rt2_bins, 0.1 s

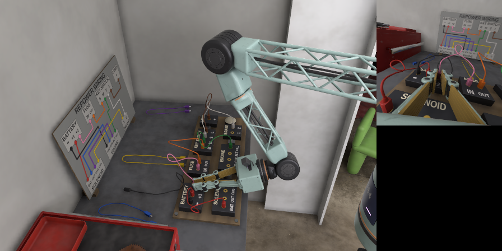R 694 -122 62, 95 13 -28, 13 -99 0, 13. Base. Camera 528 738 1027, 17 -77 -61, -98 -18 -6

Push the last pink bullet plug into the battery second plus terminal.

0 128 128 128 128 128 128 222 128 128 128
